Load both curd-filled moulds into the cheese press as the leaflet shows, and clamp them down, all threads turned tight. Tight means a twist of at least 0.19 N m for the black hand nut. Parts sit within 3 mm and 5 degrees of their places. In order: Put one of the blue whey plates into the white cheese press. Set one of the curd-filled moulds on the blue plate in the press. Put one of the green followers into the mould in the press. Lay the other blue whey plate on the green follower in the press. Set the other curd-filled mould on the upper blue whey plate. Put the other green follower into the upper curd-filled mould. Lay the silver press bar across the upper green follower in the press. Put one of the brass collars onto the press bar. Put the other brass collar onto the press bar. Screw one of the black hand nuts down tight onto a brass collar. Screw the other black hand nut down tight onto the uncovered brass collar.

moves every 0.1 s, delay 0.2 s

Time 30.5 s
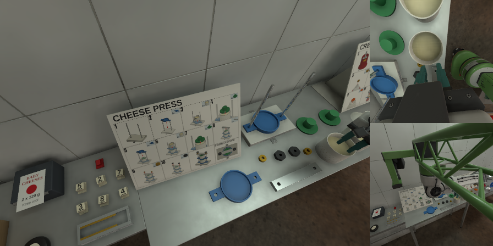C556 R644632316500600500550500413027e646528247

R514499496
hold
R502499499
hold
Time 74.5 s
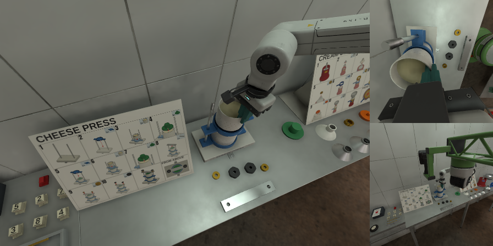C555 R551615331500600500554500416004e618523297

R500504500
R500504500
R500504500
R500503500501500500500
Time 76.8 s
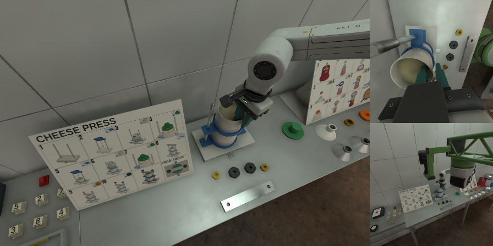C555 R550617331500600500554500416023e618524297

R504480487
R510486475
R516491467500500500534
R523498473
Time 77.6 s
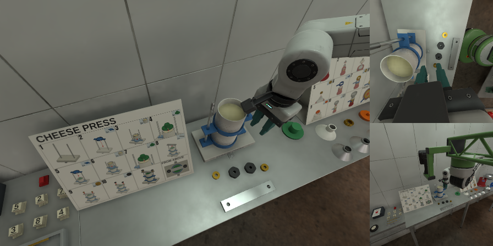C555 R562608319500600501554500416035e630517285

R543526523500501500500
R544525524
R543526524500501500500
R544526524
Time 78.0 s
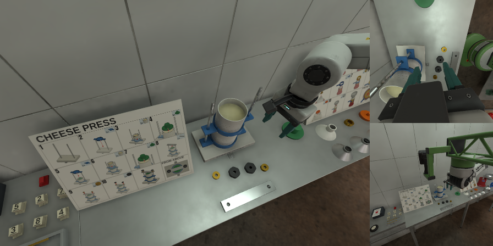C555 R580619327500600500553500415057e635524279

R544526524
R543525524501501500500
R543525524
R544525524
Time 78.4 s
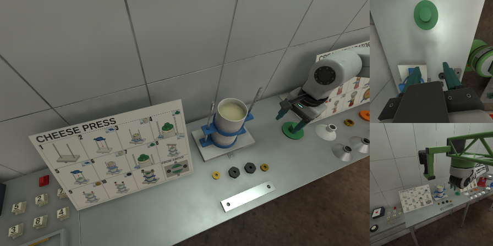C555 R598630338500600499552500415057e637533277

R542525523500501499500
R536522520
R528517516
R520511511501501500500
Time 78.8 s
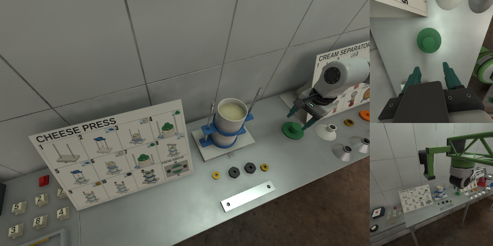C555 R616641347500600499551499414057e634543278

R512506507
R505503504
hold
hold
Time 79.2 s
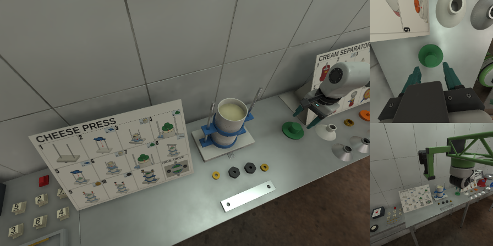C555 R624645351500600500550500413057e632547279

hold
hold
R499508500
R498518500
R498524499
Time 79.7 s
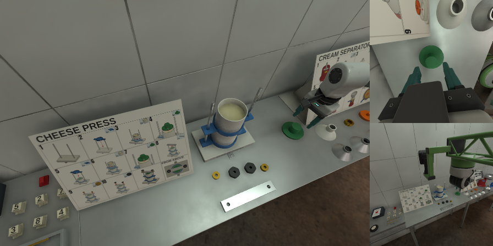C555 R624646352500600500550500413057e631548280

R499523500
R499522500
R499520500
R501515499
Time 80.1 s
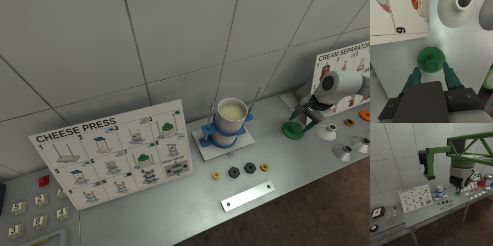C555 R623655352500600500550500413057e628555281

R500510499
R500505500
hold
hold
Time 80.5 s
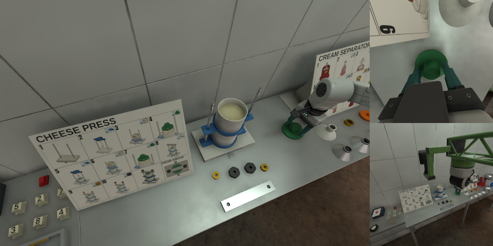C555 R623661351500600500550500413057e626558282

R500499500500500500460
R500499500500500500460
R500500500500500500460
hold
R500500500500500500460
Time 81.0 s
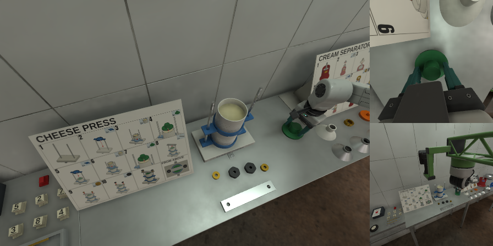C555 R623661351500600500550500413050e625558282

R500499500500500500460
hold
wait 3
R498488499
R494476496
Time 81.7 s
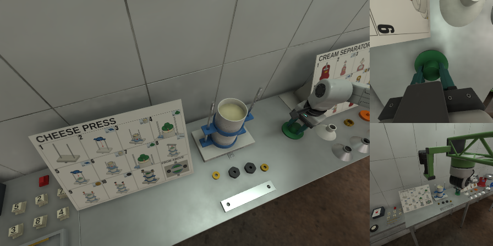C555 R623661351500600500550500413038e625558282

R483468489
R472467482
R463466478
R460466476e513471492
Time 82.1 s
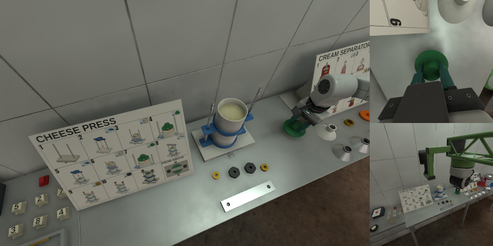C555 R618652349500600500550500413038e632548279

R459466474
R458466474
R458466475
R458466475
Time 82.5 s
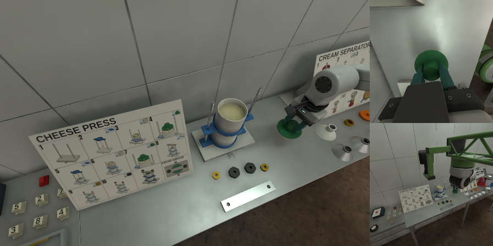C555 R602638339500600501550500413038e637535276

R458466475
R458466475
R458466475
R458466475
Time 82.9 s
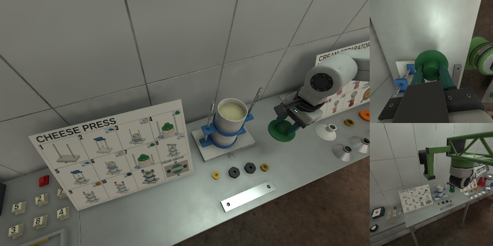C555 R584624328500600500550500413038e636524278

R458466476
R458467480
R458473491
R461480504
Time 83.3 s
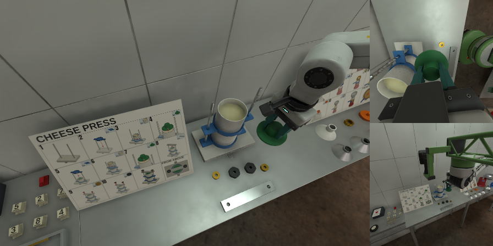C555 R567610318500600500550500413038e631514283

R468489518
R476496527
R482502533
R485504534
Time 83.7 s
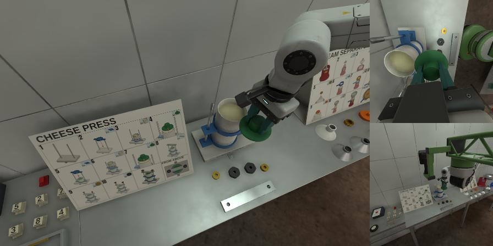C555 R552603321500600500550500413038e622513293

R486505533
R488504531
R491503523
R495502515
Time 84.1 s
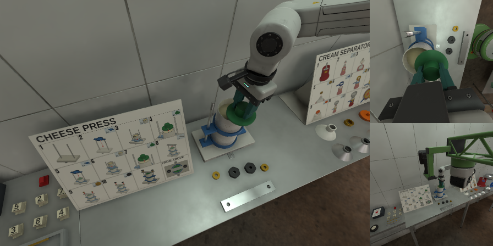C555 R546605335500600499550499413038e613517300

R498501507
hold
hold
hold
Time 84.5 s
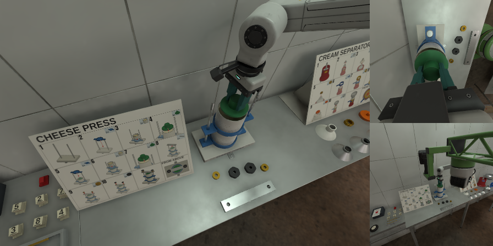C555 R544606341500600500550500413038e611519302

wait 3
R500500500
R500502500
R500505500
R499506500
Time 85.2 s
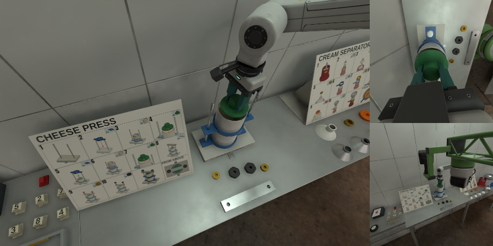C555 R544606341500600500550500413038e611519302

R499505500
R500505499
R500505499
R500505500
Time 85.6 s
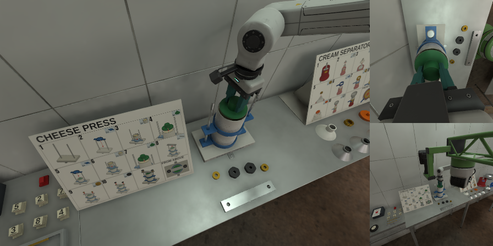C555 R544608341500600500550500413038e611520302

R500505500
R500505500
R500505500
R500505500
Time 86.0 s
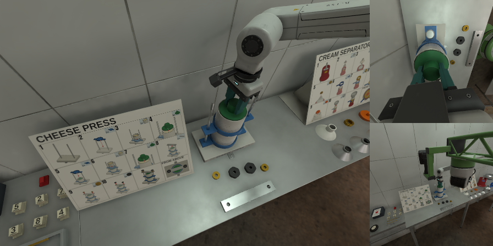C555 R544611341500600500550500413038e610522303

R500505500
R500505500
R500505499
R500505499
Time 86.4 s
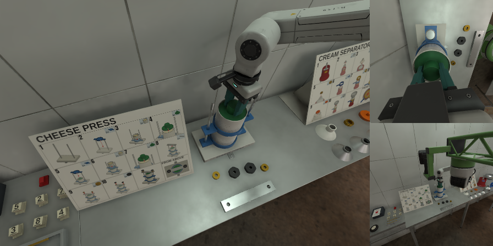C555 R544613341500600500550500413038e610523303

R500504500
hold
hold
hold
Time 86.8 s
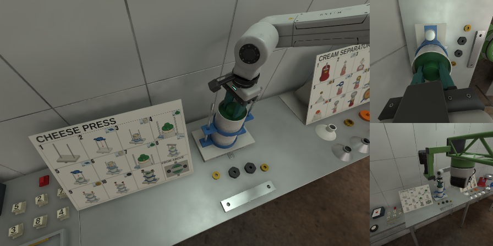C555 R544615341500600500550500413038e610524303

R500499500500500500516
R500498500
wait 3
R500500499
hold
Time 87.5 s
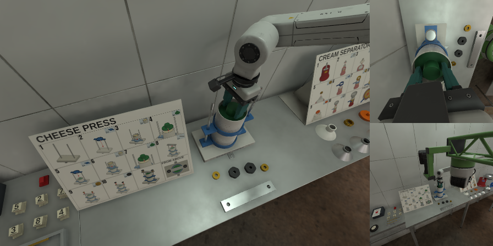C555 R544615341500600500550500413054e610524303

hold
hold
R500488500
R500477499
R502474496
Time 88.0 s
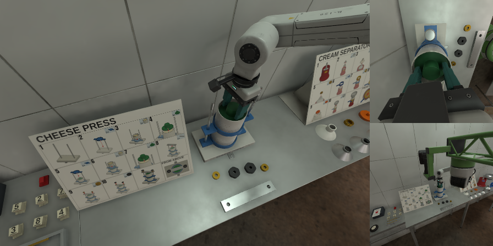C555 R544613341500600500550500413054e610523303

R504479490e511489492
R509485477
R514491464
R517496455
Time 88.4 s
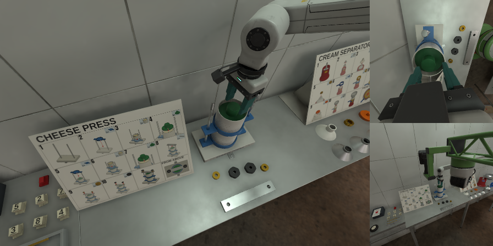C555 R546604336500600500550500413054e614518300

R518501450
R517512451500502500500
R515524454500503500500
R511535460499504500500
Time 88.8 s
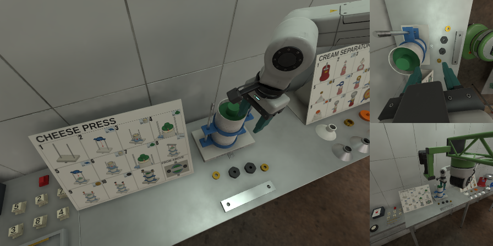C555 R553605317500600501549501413054e624514291

R509541464499504500500
R507544467500505500500
R507544467500505500500
R507544468500505500500
